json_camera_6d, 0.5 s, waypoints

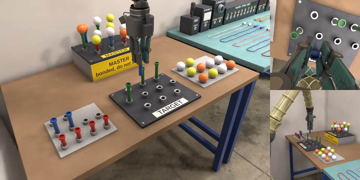R 19 -116 753, 3 83 56, 83 -33 45, 17. Camera 514, -4 -83 -56
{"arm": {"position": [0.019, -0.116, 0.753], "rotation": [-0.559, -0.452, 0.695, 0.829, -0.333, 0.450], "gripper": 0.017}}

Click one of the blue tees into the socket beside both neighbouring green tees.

{"arm": {"position": [0.095, -0.104, 0.820], "rotation": [-0.559, -0.451, 0.696, 0.828, -0.339, 0.446], "gripper": 0.000}}
